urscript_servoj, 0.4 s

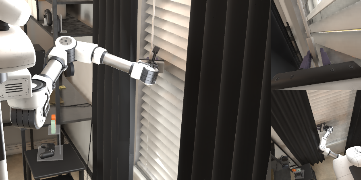R joints -57 116 99 104 153 103 -104, 839 233 1246, 49 87 0, 87 -49 0, 30. Torso joints 686. Camera 21 -1335 1742, 40 85 -34, 91 -41 4
servoj([-0.9931, 2.0218, 1.7224, 1.8235, 2.6756, 1.7941, -1.8236])
rq_move(186)
set_torso([0.686])

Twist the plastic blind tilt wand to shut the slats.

servoj([-1.2476, 1.9763, 1.6100, 2.0192, 2.8249, 1.4126, -1.7808])
